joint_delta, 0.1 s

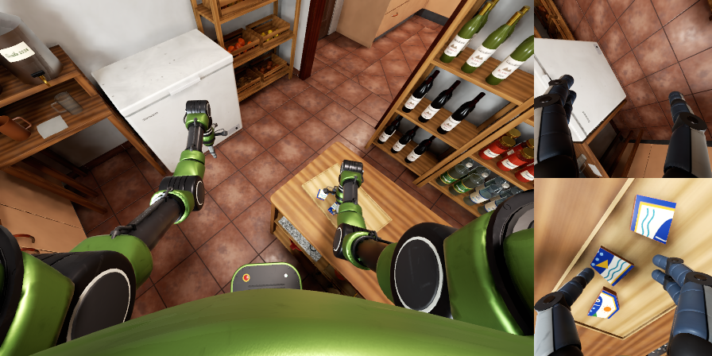R joints 19 12 66 -5 -114 -6, 444 -360 56, 6 -4 -100, 97 -22 7, 81, tips 0 -50 145, 12 48 147, -12 48 146. L joints 0 37 56 0 -104 0, 726 220 224, 48 0 -88, -88 0 -48, 126, tips 0 75 145, 12 -74 147, -12 -74 147. Torso joints 791. Base. Camera 99 -4 997, 47 -2 -88, -5 -100 0

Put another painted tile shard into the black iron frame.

R453610322581531608501t500500500i500500500m500500500 L500499503500499500500 B500500500
